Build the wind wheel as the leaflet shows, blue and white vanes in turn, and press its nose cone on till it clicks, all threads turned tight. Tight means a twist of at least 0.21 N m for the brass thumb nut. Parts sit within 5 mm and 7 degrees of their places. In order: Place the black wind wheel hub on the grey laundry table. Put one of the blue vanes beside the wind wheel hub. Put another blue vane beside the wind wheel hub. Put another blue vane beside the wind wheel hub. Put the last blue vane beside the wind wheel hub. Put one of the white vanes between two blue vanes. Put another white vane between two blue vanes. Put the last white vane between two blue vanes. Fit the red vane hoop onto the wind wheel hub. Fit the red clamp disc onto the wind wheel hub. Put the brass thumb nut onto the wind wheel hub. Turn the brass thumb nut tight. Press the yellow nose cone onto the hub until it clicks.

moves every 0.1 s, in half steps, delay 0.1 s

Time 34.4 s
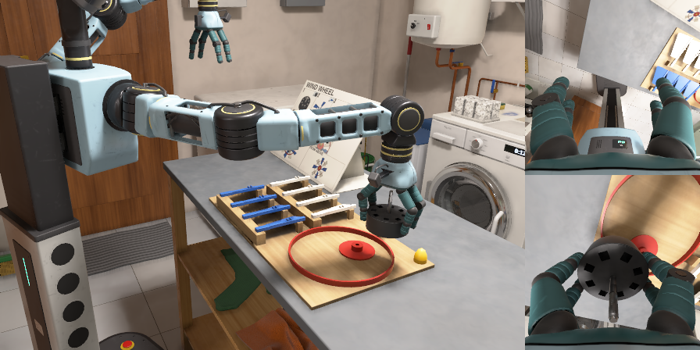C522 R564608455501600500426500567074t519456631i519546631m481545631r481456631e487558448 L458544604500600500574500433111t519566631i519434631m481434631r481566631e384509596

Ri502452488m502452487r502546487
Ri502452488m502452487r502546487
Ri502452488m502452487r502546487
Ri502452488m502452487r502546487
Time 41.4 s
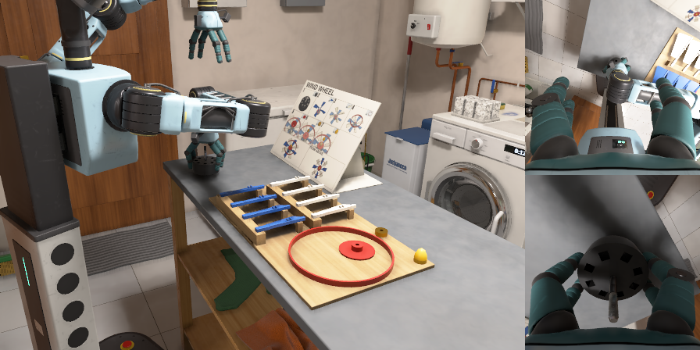C522 R453629592500600500403500524074t519456631i519546631m481545631r481456631e491572525 L458544604500600500574500433111t519566631i519434631m481434631r481566631e384510596

R498508500i502452488m502453487r502546487
R498510500i502452488m502452487r502546487
R498510498i502452488m502452487r502546487
R498510498i502452488m502452487r502546487
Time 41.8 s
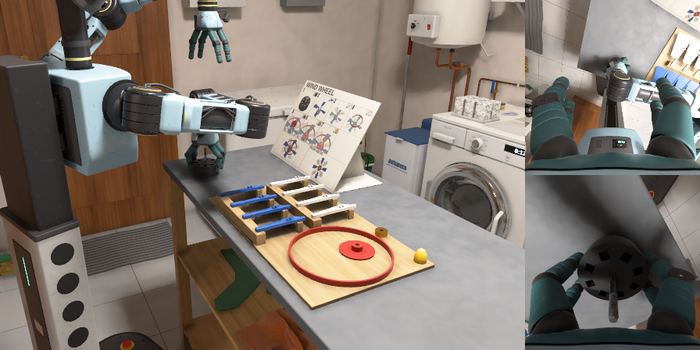C522 R453631592500600500403500524074t519456631i519546631m481545631r481456631e491573525 L458544604500600500574500433111t519566631i519434631m481434631r481566631e384510596

R498510498i502452488m502453487r502546487
R498508498i502452488m502453487r502546487
Ri502452488m502452487r502546487
R496500500i502452488m502452487r502546487
